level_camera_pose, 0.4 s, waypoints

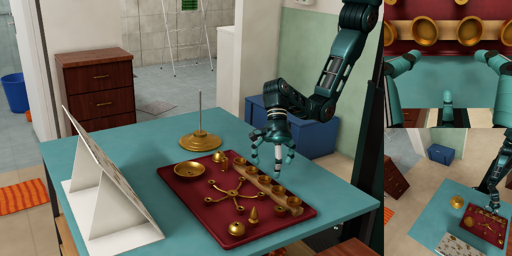R 259 619 1113, 0 100 0, 4 0 100, 99, tips 0 -58 152, 50 29 152, -50 29 152. Base. Camera 677, 0 40 92, 100 1 0
R565655528500600500504500600099t500500500i500500500m500500500 B500500500

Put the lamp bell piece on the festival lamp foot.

R565657528500600500505500600100
